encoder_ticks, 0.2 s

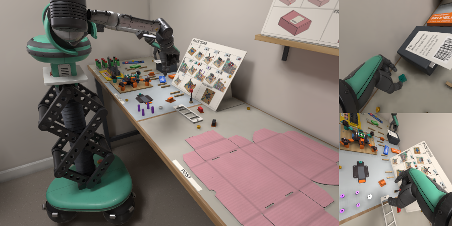R joints 38 110 -42 118 129 -48 -49, 381 -363 186, 1 0 -100, 65 76 1, 32, tips 15 14 124, 15 79 126, 6 43 74, -10 40 66, -22 39 60. L joints 81 44 -90 58 96 -41 -14, 664 299 51, 0 -1 -100, -92 39 -1, 21, tips 15 -22 124, 15 -72 126, 7 -43 74, -10 -40 66, -21 -39 60. Torso joints 298. Base. Camera -69 -1243 494, 41 78 -47, 88 -47 -1
2479,3298,1574,3388,3519,1497,1493,32,15,14,124,15,79,126,6,43,74,-10,40,66,-22,39,60,2974,2549,1022,2703,3141,1583,1890,21,15,-22,124,15,-72,126,7,-43,74,-10,-40,66,-21,-39,60,298,0,0,2048

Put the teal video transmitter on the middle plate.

2480,3298,1574,3388,3519,1497,1493,32,15,14,124,15,79,126,6,43,74,-10,40,66,-21,39,59,2972,2549,1021,2704,3139,1585,1891,21,15,-21,124,15,-72,126,6,-43,73,-10,-40,65,-21,-39,60,298,0,0,2048
